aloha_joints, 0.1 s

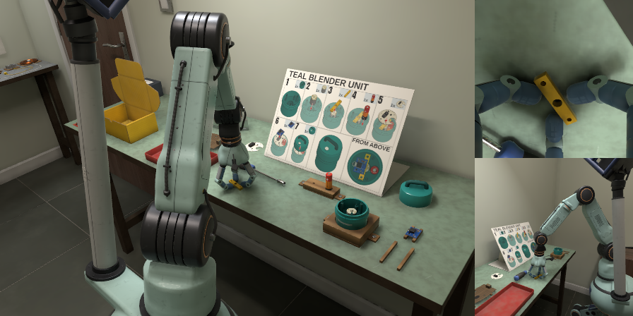R joints -33 18 116 -10 37 -67, 341 229 0, 0 0 -100, -30 95 0, 28, tips 0 -22 132, 19 11 133, -19 11 133. Torso joints 146. Base. Camera -364 -526 687, 60 63 -50, 68 -73 -10
[-0.568, 0.306, 2.028, -0.181, 0.644, -1.173, 0.20, 0.000, -0.022, 0.132, 0.019, 0.011, 0.133, -0.019, 0.011, 0.133, 0.146, 0.000, 0.000, 0.000]

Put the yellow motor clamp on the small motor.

[-0.568, 0.306, 2.027, -0.181, 0.644, -1.173, 0.13, 0.000, -0.017, 0.132, 0.014, 0.009, 0.133, -0.015, 0.008, 0.133, 0.146, 0.000, 0.000, 0.000]
